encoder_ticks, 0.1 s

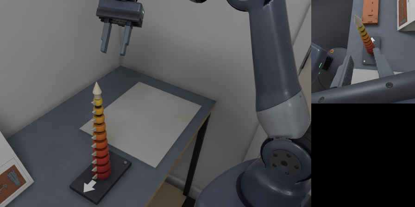R joints -13 37 53 37 109 68, 478 227 366, -45 48 -76, 74 67 -2, 39. Torso joints 466. Base. Camera -69 516 661, 62 -51 -60, -58 -81 8
1900,2467,2654,2466,3290,2817,39,466,0,0,2048

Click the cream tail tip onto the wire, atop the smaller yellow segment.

done
